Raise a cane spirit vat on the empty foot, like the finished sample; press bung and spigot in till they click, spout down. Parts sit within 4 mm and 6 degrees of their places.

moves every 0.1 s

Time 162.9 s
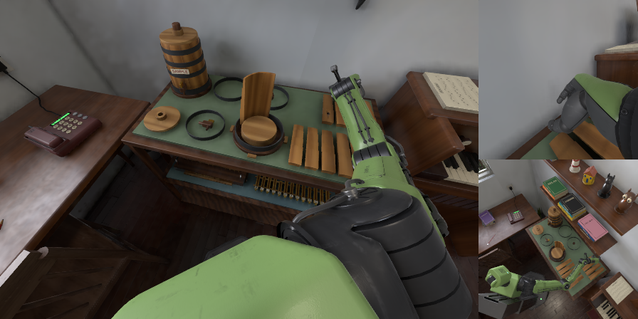C557 R615611420497568573594478524027t515518624i515575626m506543575r490540566e590590305

R533499487491515502500
R531498486491515503500
R529498484491515504500
R526498482491515505500
R524498480491514505500
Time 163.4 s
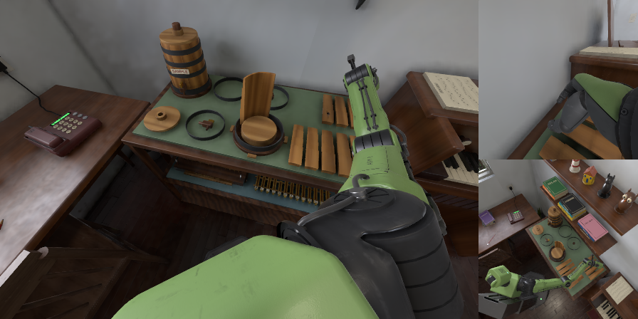C557 R633611412511580559599487499027t515518624i515575626m506543574r490540566e589584310

R522498479491514506500
R520498478492514507500
R515499479492512507500
R511499480493510506500
R508499484495508505500
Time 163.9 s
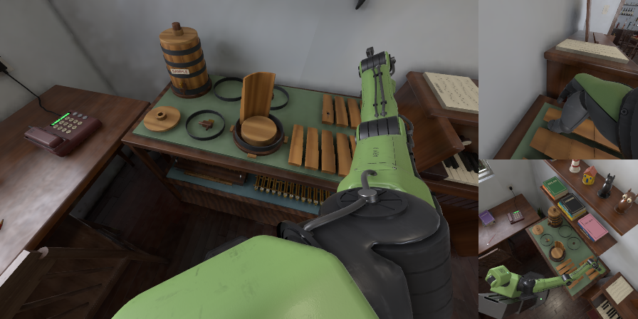C557 R642611400513589543597497477027t515518624i515575626m506543574r490540566e588577314

R505500488496506504500
R502500493498503502500
hold
hold
hold
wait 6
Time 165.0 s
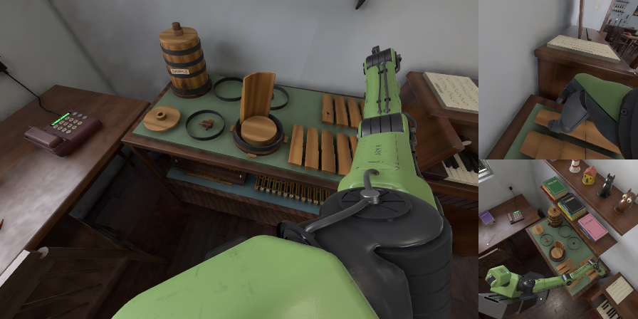C557 R644611397512591539596500472027t515518624i515575626m506543574r490540566e588576315

R501505500500500501500
R501511500499499501500
R500515500
R499517500
R499515500
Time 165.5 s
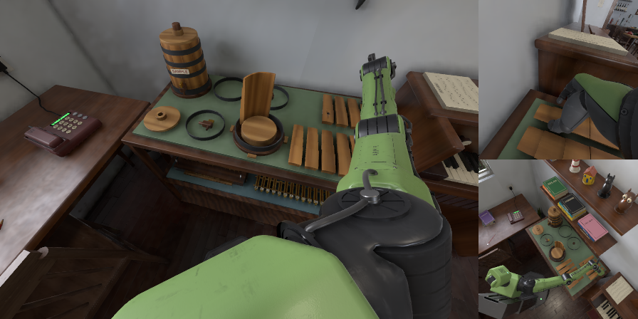C557 R644618397510592539596500473027t515518624i515575626m506543574r490540566e587577315

R500513500501500500500
R500509500
R500506500
R500503500
R500502499
Ri499501500
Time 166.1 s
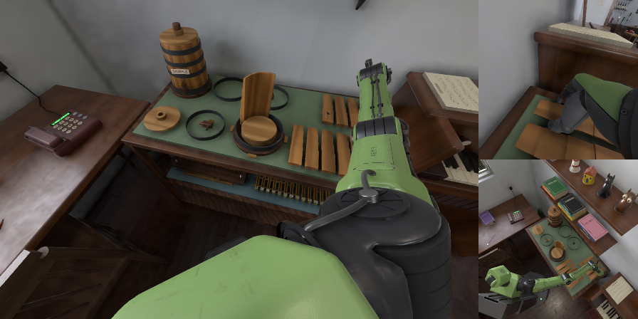C557 R644621397511591540596500473027t515518624i515575626m506543575r490540566e587579315

hold
R500502500t500506500i499495500
Ri500494500
hold
Rt500501500i500496499
Rt500504499i500493498m500500498r500500498
Rm500500497r500500497
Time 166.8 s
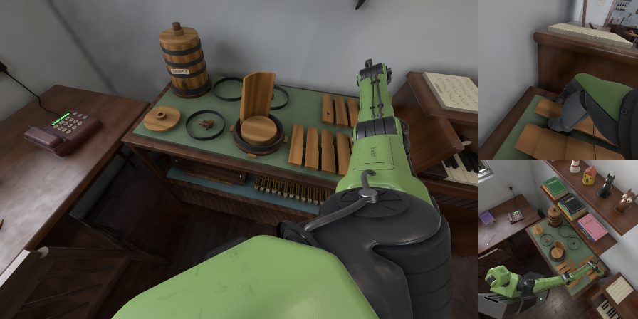C557 R644621397511591540596500473023t516521625i515573626m506543574r490540566e587579315

Rt499505499i500494499m500500497
Rm500500497r500500497
hold
Rm500500497r500501498
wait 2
R499498500e499496500
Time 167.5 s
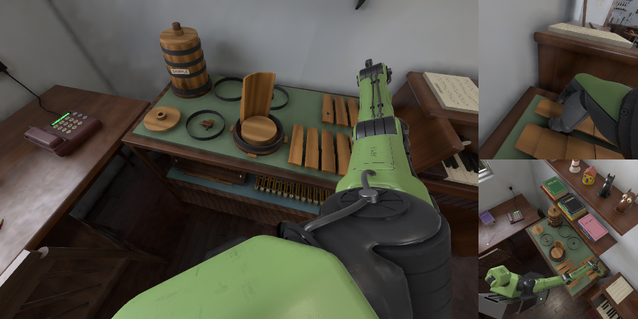C557 R644621397511591540596501473022t515521624i515573625m506544568r490541561e587579315

R499492500e499489501
R500483500e500482501
R500476499e500478501
R500472499e501476500
R500472500e501476500
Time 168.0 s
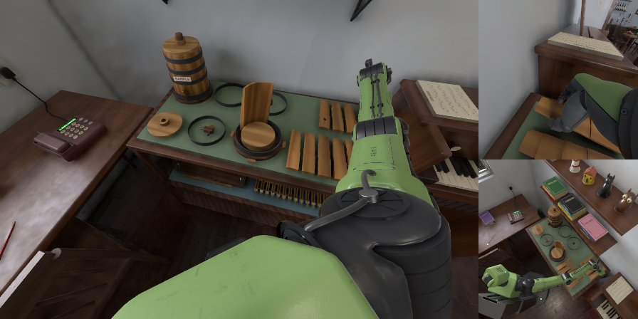C557 R644621397511591539596501473022t514521624i515573625m506544568r490541561e587578315

R500475500e500477500
R500478500e500478500
R500478499e500479500
R499478500e500479500
R499479500e500479500
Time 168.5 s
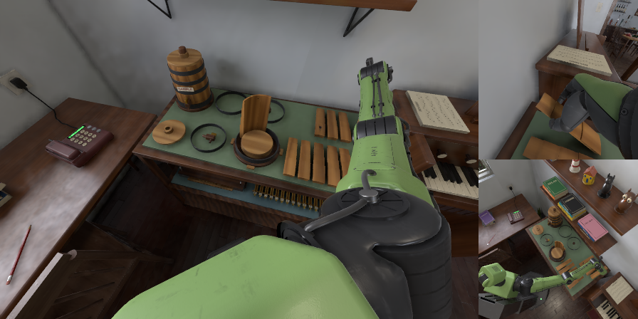C557 R644620397511591539596501473022t514521624i515572625m506543568r490541561e587578315

R500478500e500478500
R500478499e500478500
R500482499e499479500
R499489500t502505499e499485500
R499496500
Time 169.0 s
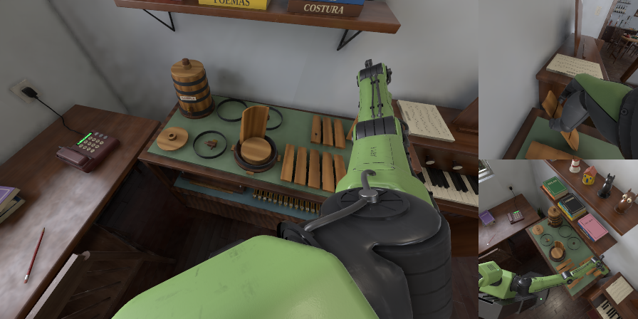C557 R644622397511591539596501473022t514521624i515572625m506543568r490541561e586579315

hold
R500499500
hold
hold
Rt500507499i501493499
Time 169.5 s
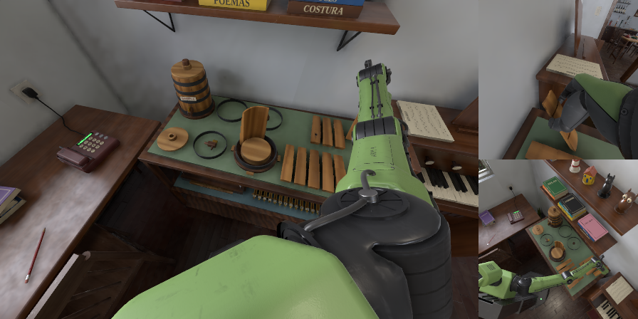C557 R644622397511591539596501473022t516521624i515572625m506543568r490541561e586579315

R500498500t500512498i501488498r500500499
R501495499500501501500t501518496i503482496m500501498r500501498
R501490497499502501500m500500497r500501497
R502483497500502501500t501518496i502483496
R503478498500502501500m500500497r500501497
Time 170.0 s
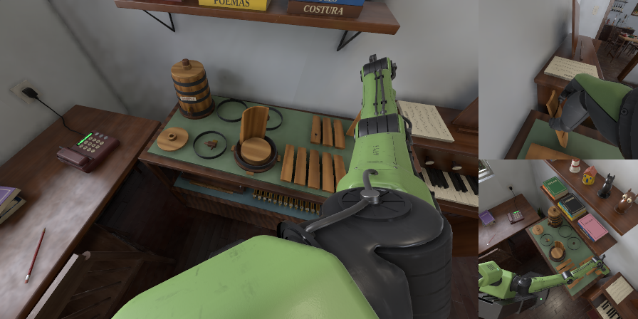C557 R645616396510592539595502470020t515523624i515571625m506544565r490542558e587577315

R502482499500502501500
R500490499500501501500
R500495500
Rm500501499
hold
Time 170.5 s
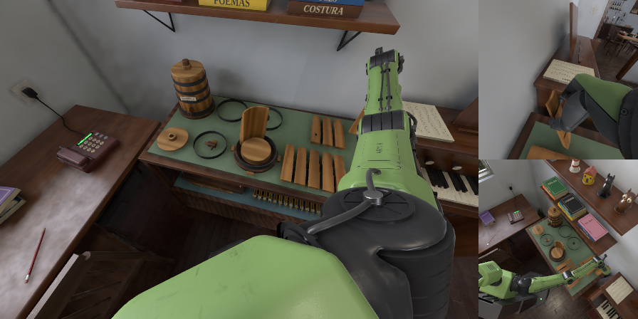C557 R645612396510592539595503469020t515522624i515571625m506545563r490543556e588574316

hold
hold
hold
hold
R502497502502499498500
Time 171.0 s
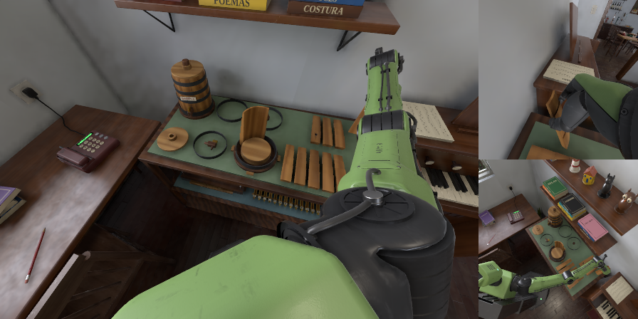C557 R645612396510592539595503469021t515522624i515571625m506545563r490543556e588574316

R505493504504498495500
R507489506506497493500
R508486508508495491500
R507483509509494489500
R505481510510493489500
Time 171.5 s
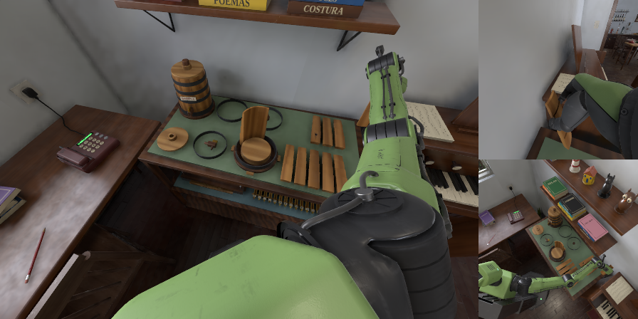C557 R650605400521583552597490477021t515523624i515571625m506545563r490543556e592577311

R502480510511493489500
R498480509512493490500
R495479505513494491500
R493479501514496492500
R490482495515498494500
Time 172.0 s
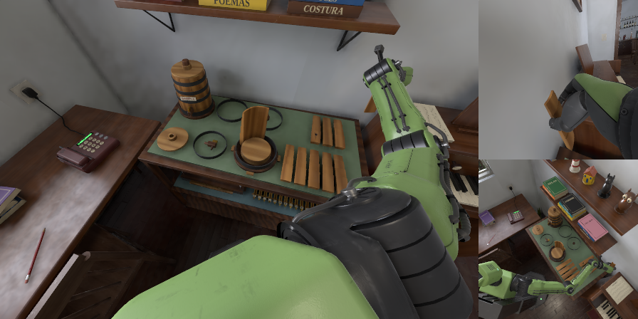C557 R648593404528563572596478482021t515523624i515571625m506545563r490543556e600578301

R487487489515501497500
R486493482513506499500
R486497477511510500500
R487499471509512499500
R489499466507514497500
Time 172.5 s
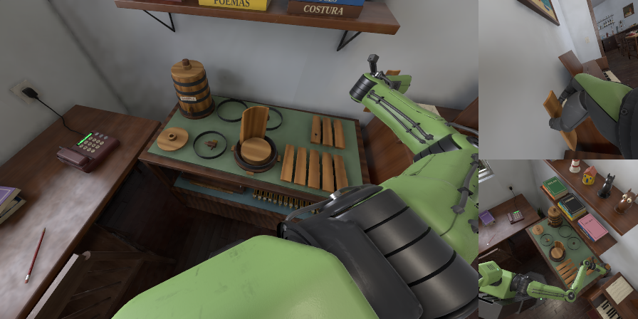C557 R641590392542545579591480464021t515523624i515571625m506545563r490543556e609570292

R490498464505515496500
R491496466502513495500
R490495470500511493500
R490494474499508493500
R491496481498506494500
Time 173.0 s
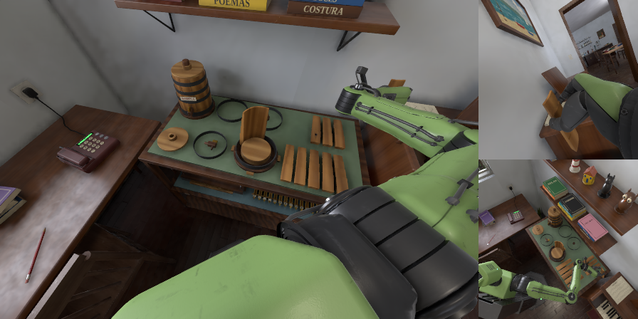C557 R636588376560537571580471447021t515523624i515571625m506545563r490543556e612565290

R494495486498504495500
R496497491
R498496496499501499500
R499499497
hold
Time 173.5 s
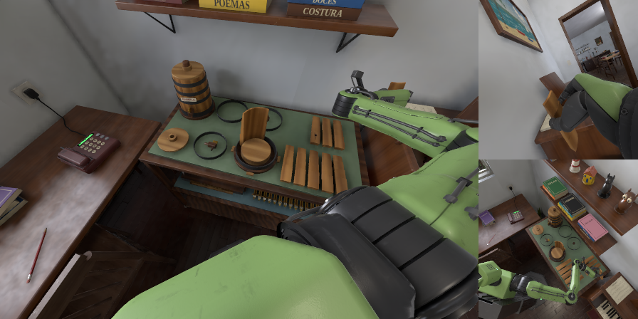C557 R634588372564536568577467446021t515523624i515571625m506545563r490543556e613563290

hold
hold
hold
R500499499
hold
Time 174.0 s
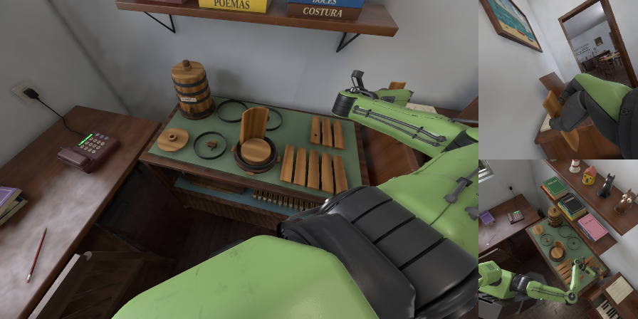C557 R634588372564536568577467445021t515523624i515571625m506545563r490543556e612563290

hold
hold
B500500505
B500500519
R499499500 B500500537
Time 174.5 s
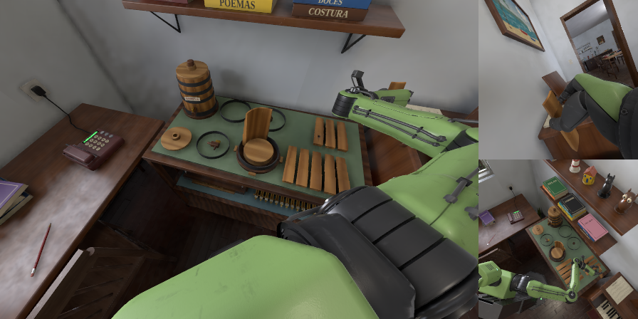C557 R634588372564536568577467445021t515523624i515571625m506545563r490543556e613563288

B500500549
R497499501 B500500550
B500500540
R500499499 B500500522
hold
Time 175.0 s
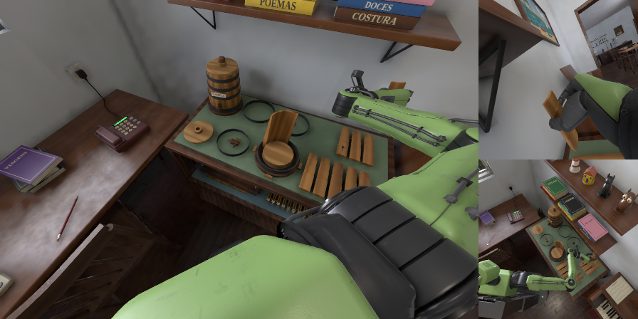C557 R634588372564536568577467445021t515523624i515571625m506545563r490543556e613563289

R502500499
hold
hold
hold
R500500500
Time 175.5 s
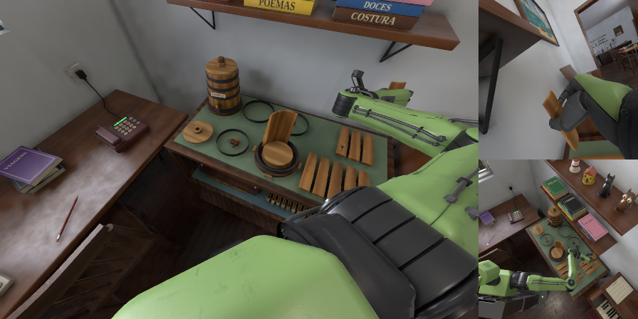C557 R634588372564536568577467445021t515523624i515571625m506545563r490543556e613563289

R500504499e500505500
R500511499e500512500
R499519500e500518500
R499524501e500522500
R499526501e500524499
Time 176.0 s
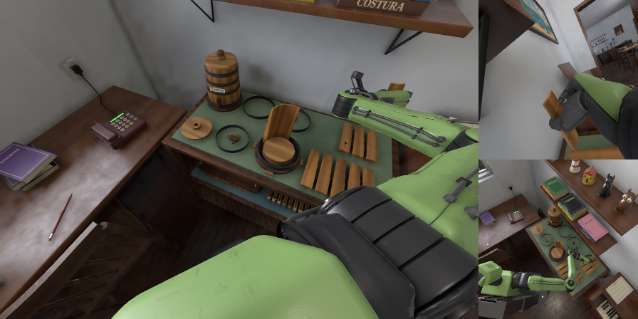C557 R634589372563536568577467446021t515523624i515571625m506545563r490543556e612562289

R500524500e500523499
R499522500e500522500
R499522501e500522500
R499522501e500522500
R499521500e500522500
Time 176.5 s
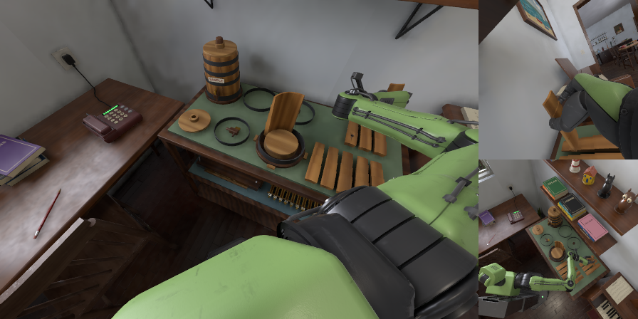C557 R634589372563536568577467446021t515523624i515571625m506545563r490543556e613562289

R499518500e500521501
R499511501e500516501
R500504500
R500500499
hold
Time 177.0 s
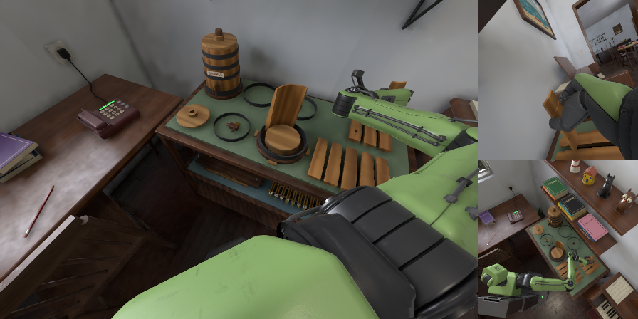C557 R634588372564536568577467445021t515523624i515571625m506545563r490543556e612563290

hold
hold
R496499504499497500500
R492498509499493500500
R488497515498490500500
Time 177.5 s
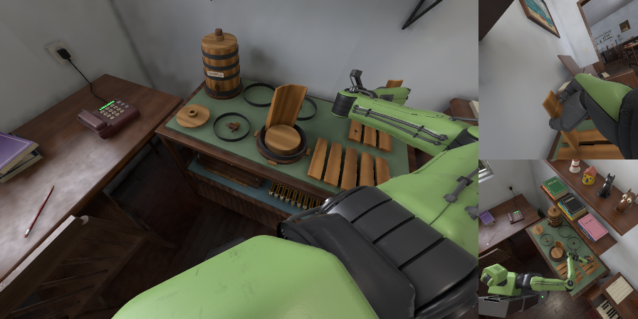C557 R632587375559537572580466451021t515523624i515571625m506545563r490543556e613562290

R485496520498487500500
R482496524498484500500
R481497527498482501500
R480498527499482502500
R479499527499482502500
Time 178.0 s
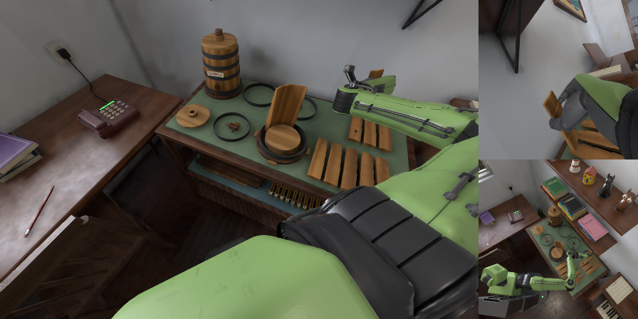C557 R621586389534540585592467479021t515523624i515571625m506545563r490543556e612557291

R478499526499481502500t503518496
R477499524499482502500
R476499523498482503500
R476500521498482503500
R477499520498482502500
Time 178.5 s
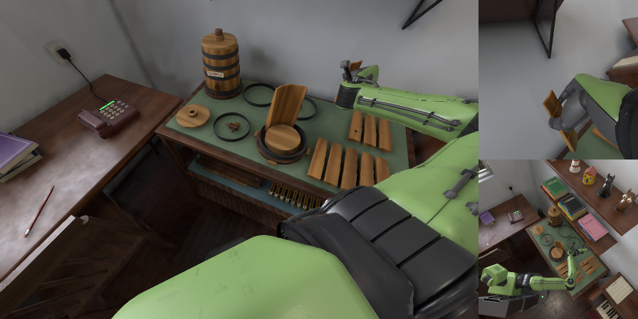C557 R607586402501544590595471513021t516523624i515571625m506545563r490543556e612553292

R476499518498481502500
R476498516498482502500e500497501
R476497515498482502500e499496500
R477497513498482502500
R478497510497482501500
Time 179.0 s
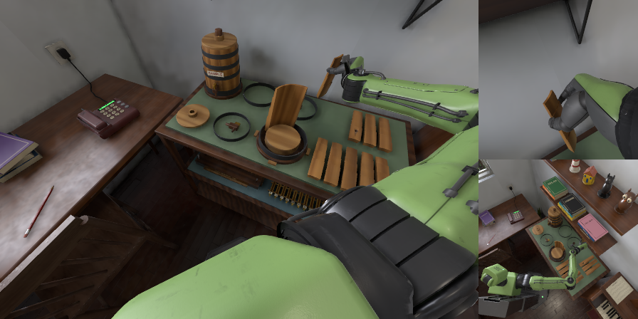C557 R593585410469547583586476546021t516523624i515571625m506545563r490543556e611549294

R478498508496482500500
R479499505496482500500t501518495
R479500503497482500500
R481498502497482500500
R483497500496482500500
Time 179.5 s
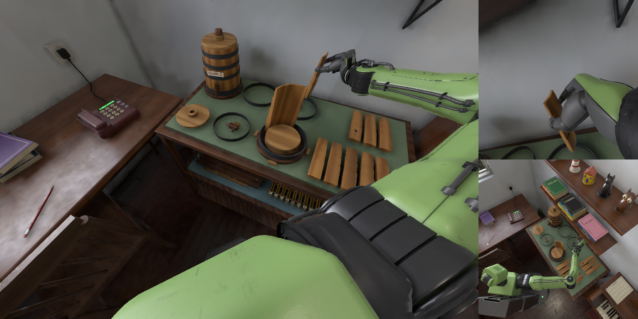C557 R581585412444553564565480574020t516523624i515571625m506545563r490543556e610544295

R484498497496482499500
R485499494496483498500
R486499492496483498500t500517496
R488498490496482498500
R490498488496482497500
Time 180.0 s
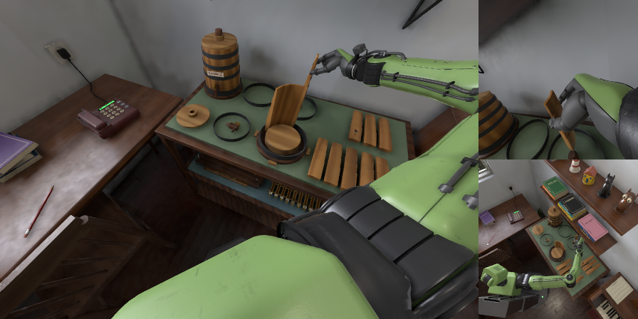C557 R573584407428559537536485592020t515523624i515571625m506545563r490543556e609540297

R492498486496482497500
R494498484497482497500
R496498483498483497500
R497497482498483497500
R499496480498482497500
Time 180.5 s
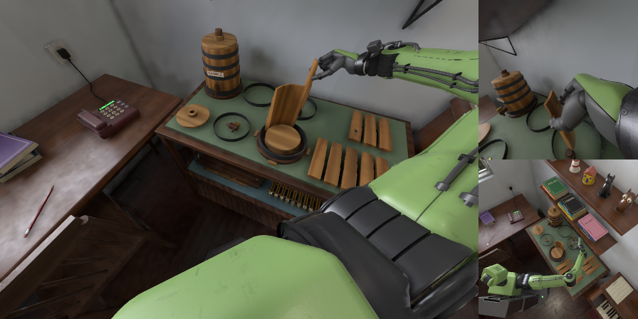C557 R570584397424565509502488599020t514523624i515571625m506545563r490543556e608537298

R500496478498482497500
R501496475497482499500
R501495473497482500500
R501495471496483502500
R501494470494484505500
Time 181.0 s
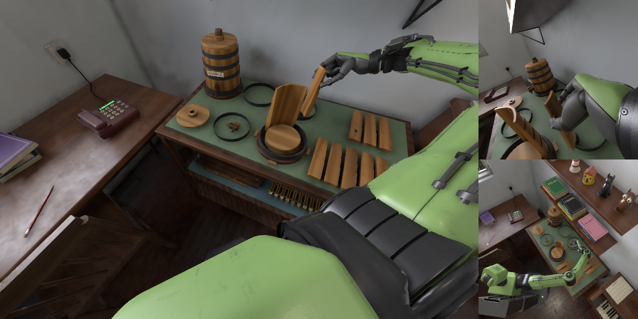C557 R571581381426564480470494595020t514523624i515571625m506545563r490543556e607536299

R500493470493486506500
R499493473493488506500
R496495477493490505500
R493496482494492504500
R489499488497494503500
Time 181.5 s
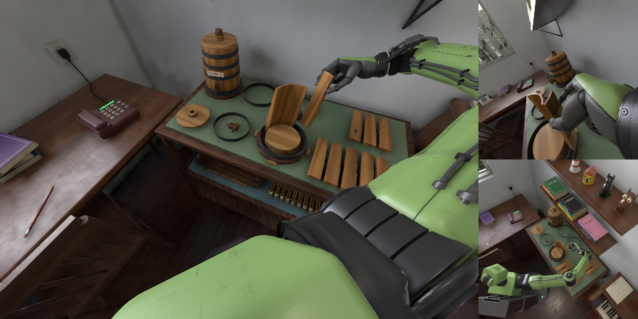C557 R569578369426553459452501588020t514523624i515571625m506545563r490543556e607537299

R487501492499496502500
R490502496
R495501498500499500500
hold
R499500500
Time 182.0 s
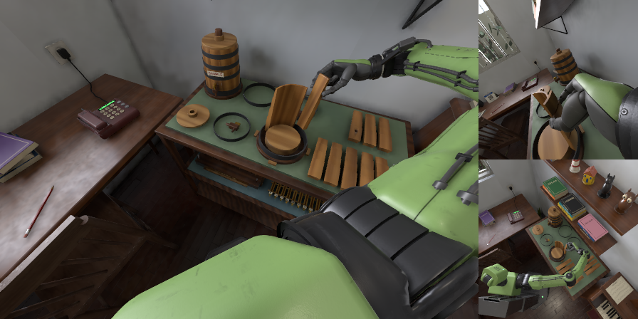C557 R566579367427552456449500586020t514523624i515571625m506545563r490543556e608537299

hold
hold
hold
hold
hold
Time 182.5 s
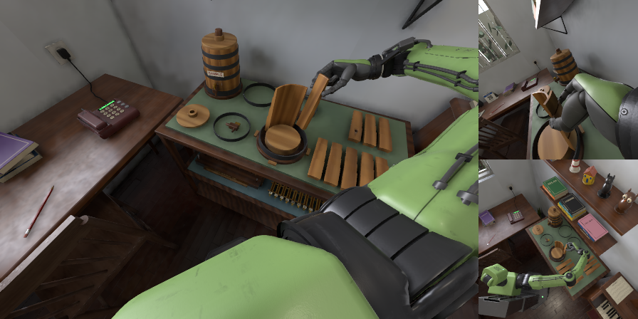C557 R565579367427552457449500586020t514523624i515571625m506545563r490543556e607537299

R499499500
hold
hold
Rt503517496
hold
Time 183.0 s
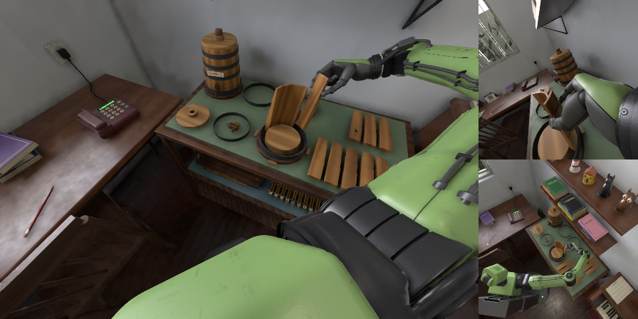C557 R565579367427552457449500586020t515523624i515571625m506545563r490543556e607537299

hold
hold
hold
hold
R499500499
R499501499501499500500
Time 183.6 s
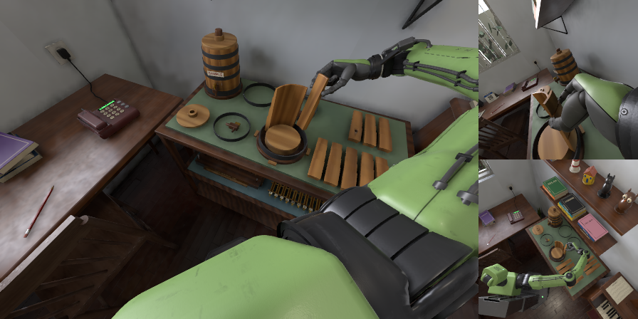C557 R565579367427552456449500586020t515523624i515571625m506545563r490543556e607537299

R498501499502499500500
R498500499502499500500
R498500498501499500500
R498500498501499500500
R498502498501499500500
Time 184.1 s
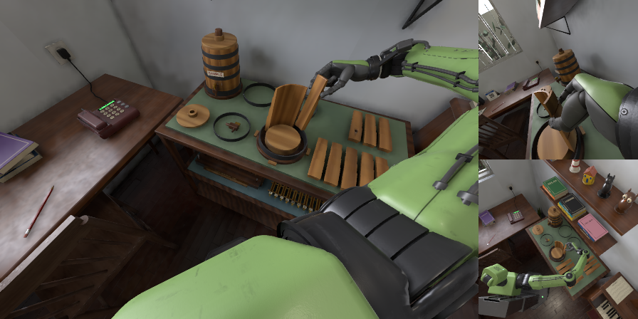C557 R564580366428553456447498585020t515523624i515571625m506545563r490543556e608537298

R498503499
R498505499501500499500
R498505499
R498505500501500499500
R498505500501500499500
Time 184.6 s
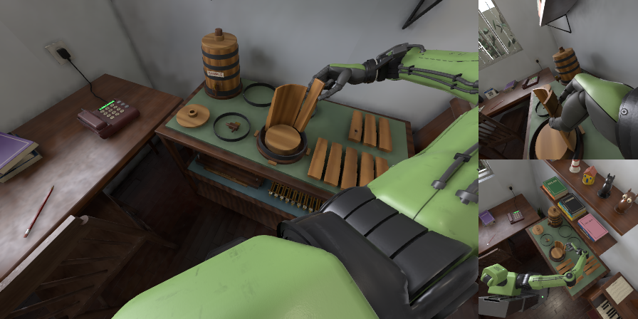C557 R563583366429555457447497585020t515523624i515571625m506545563r490543556e608538299

R498504499501499498500
R497504499502498498500
R497504499
R497504499501500499500t501517496
R498505500501500499500
